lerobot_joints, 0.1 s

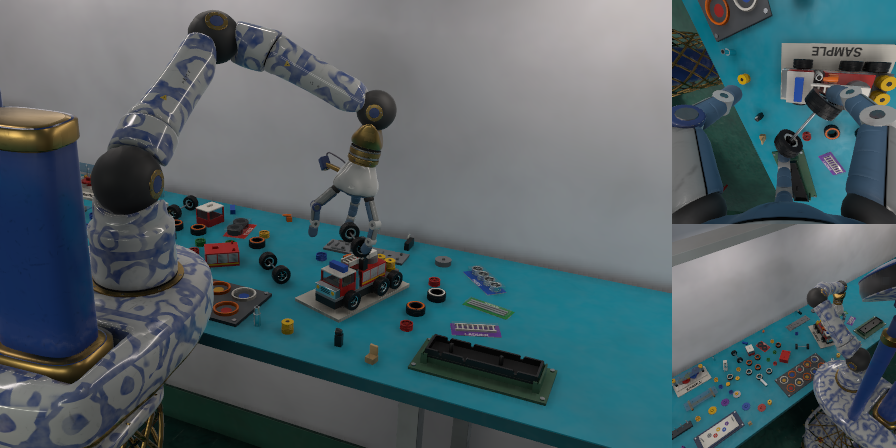R joints -4 54 -67 102 49 77 -27, 375 -262 170, -13 19 -97, 58 -78 -23, 104, tips 0 -60 147, 52 30 147, -52 30 147. Torso joints 586. Base. Camera -916 -679 757, 88 29 -39, 33 -95 2
{"j1.pos": -3.7, "j2.pos": 53.7, "j3.pos": -67.5, "j4.pos": 102.3, "j5.pos": 49.4, "j6.pos": 76.7, "j7.pos": -27.4, "grip.pos": 73, "thumb_x.pos": 0.0, "thumb_y.pos": -59.9, "thumb_z.pos": 146.6, "index_x.pos": 51.8, "index_y.pos": 30.1, "index_z.pos": 146.5, "middle_x.pos": -52.0, "middle_y.pos": 30.2, "middle_z.pos": 146.7, "t1.pos": 586.4, "forward.pos": 0.0, "left.pos": 0.0, "turn_left.pos": 0.0}

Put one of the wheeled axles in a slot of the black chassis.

{"j1.pos": 7.2, "j2.pos": 56.7, "j3.pos": -68.1, "j4.pos": 97.3, "j5.pos": 52.7, "j6.pos": 79.9, "j7.pos": -21.4, "grip.pos": 72, "thumb_x.pos": 0.0, "thumb_y.pos": -60.5, "thumb_z.pos": 146.5, "index_x.pos": 49.8, "index_y.pos": 29.8, "index_z.pos": 146.6, "middle_x.pos": -50.2, "middle_y.pos": 29.9, "middle_z.pos": 146.9, "t1.pos": 585.7, "forward.pos": -0.2, "left.pos": 0.0, "turn_left.pos": 0.0}
